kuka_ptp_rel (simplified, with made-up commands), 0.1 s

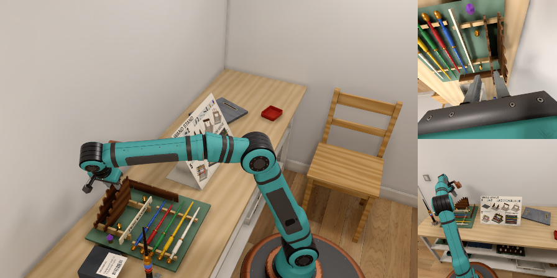R joints -31 20 74 -21 94 112, 755 331 986, 7 -37 -93, 99 17 0, 28. Camera -17 1121 2004, 34 -72 -60, -90 -44 2

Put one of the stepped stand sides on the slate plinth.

PTP_REL {A1 0.07, A2 0.55, A3 0.08, A4 -0.17, A5 0.02, A6 1.09}
